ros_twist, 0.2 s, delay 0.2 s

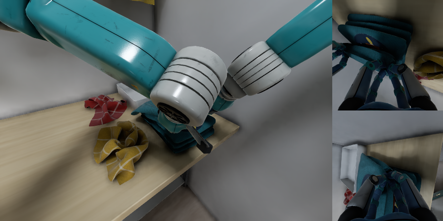R 542 -103 904, 68 13 -72, -73 13 -67, 1, tips 0 -5 124, 9 0 124, 0 9 124, -11 0 125. L 447 11 901, 69 8 -72, -73 10 -68, 4, tips 0 5 123, 12 0 122, 0 -12 121, -4 0 124. Base. Head 5 32. Camera 166 8 1108, 84 7 -53, 9 -100 0

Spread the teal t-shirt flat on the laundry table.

right_twist: {linear: {x: -0.035, y: -0.028, z: -0.037}, angular: {x: 0.00, y: 0.05, z: 0.00}}
right_gripper: {position: 0.000}
right_thumb: {thumb_x: 0.000, thumb_y: 0.000, thumb_z: 0.000}
right_index: {index_x: 0.000, index_y: 0.000, index_z: 0.000}
right_middle: {middle_x: 0.000, middle_y: 0.000, middle_z: 0.000}
right_ring: {ring_x: 0.000, ring_y: 0.000, ring_z: 0.000}
left_twist: {linear: {x: -0.034, y: -0.031, z: -0.038}, angular: {x: -0.01, y: 0.04, z: 0.00}}
left_gripper: {position: 0.000}
left_thumb: {thumb_x: 0.000, thumb_y: 0.000, thumb_z: 0.000}
left_index: {index_x: 0.000, index_y: 0.000, index_z: 0.000}
left_middle: {middle_x: 0.000, middle_y: 0.000, middle_z: 0.000}
left_ring: {ring_x: 0.000, ring_y: 0.000, ring_z: 0.000}
cmd_vel: {linear: {x: 0.000, y: 0.000}, angular: {z: 0.00}}
head: {pan: 0.00, tilt: 0.00}
